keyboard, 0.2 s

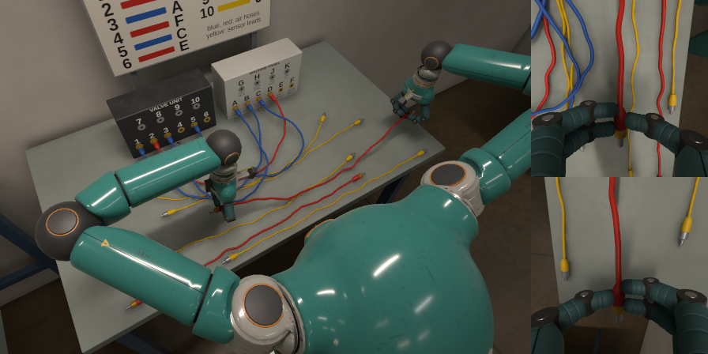R 455 764 747, 5 100 6, -65 -1 76, 6, tips 0 -14 129, 12 10 131, -12 10 131. L -84 767 420, -7 100 -3, 38 0 -92, 7, tips 0 14 129, 12 -9 131, -12 -11 130. Base. Camera 850, 2 83 56, 100 -3 0

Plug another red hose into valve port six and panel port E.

R> a26 r14 w6 q8 x6 index 0 -1 0 middle 0 -1 -1 L> a6 r13 w15 e8 x7 thumb 0 -1 0 index 0 1 0
